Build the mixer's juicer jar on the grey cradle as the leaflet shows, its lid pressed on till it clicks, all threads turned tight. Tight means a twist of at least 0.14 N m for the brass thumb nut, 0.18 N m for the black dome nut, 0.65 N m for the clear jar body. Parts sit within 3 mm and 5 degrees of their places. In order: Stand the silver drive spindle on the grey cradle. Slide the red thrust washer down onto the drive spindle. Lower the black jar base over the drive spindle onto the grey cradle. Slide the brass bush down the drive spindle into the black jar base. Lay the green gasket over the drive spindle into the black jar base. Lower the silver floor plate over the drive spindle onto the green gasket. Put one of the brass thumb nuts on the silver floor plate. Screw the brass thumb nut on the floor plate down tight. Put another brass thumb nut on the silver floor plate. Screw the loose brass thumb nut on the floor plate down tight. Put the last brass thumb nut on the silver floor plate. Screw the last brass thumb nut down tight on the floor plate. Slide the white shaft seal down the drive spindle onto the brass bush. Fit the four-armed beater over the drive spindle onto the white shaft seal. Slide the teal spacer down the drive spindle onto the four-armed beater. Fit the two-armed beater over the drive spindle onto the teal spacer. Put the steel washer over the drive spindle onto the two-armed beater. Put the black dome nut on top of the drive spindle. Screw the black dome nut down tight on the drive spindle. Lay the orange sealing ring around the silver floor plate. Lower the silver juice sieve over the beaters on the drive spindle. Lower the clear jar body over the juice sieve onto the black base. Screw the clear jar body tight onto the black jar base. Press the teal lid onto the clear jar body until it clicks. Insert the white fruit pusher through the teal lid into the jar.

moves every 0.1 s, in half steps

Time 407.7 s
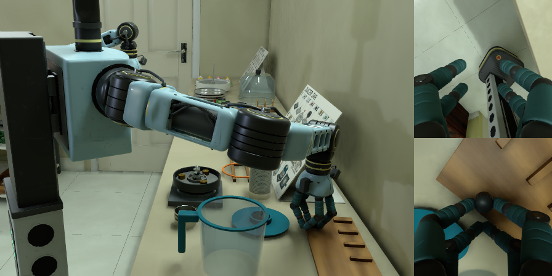C517 R564621471496600497563500422019t519484630i519519631m481505630r481494630e520550414 L433574613500600500584500446042t518529631i519471631m481471631r481529631e362549607

R498470500
R498470500
R498474500
R498482500
hold
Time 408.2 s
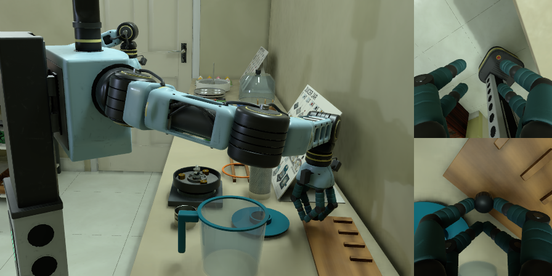C517 R564616471496600497563500422019t519484630i519519631m481505630r481494630e519548413 L432574613500600500584500446042t518529631i519471631m481471631r481529631e362549607

hold
hold
hold
R498482498500498500500
R498460500
R491432504500490500500
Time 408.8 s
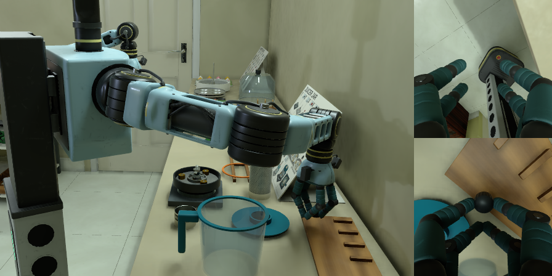C517 R564614471496600497563500422019t519484630i519519631m481505630r481494630e519548413 L433574613500600500584500446042t518529631i519471631m481471631r481529631e362549607

R481416512500482500500
R464414525500464500500
R447426536500446500500
R430448549500426500500
R416468558500412500500
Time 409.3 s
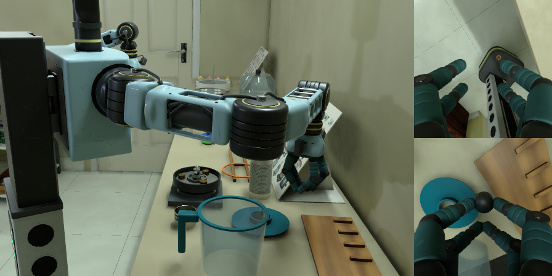C517 R557598477498600496582500442019t519484630i519519631m481505630r481494630e519544412 L432574613500600500584500446042t518529631i519471631m481471631r481529631e362549607

R409482562500404500500
R404490565500400500500
R404494567500398500500e518496530
R402496567500398500500e520498539
R402496567500398502500e523494544
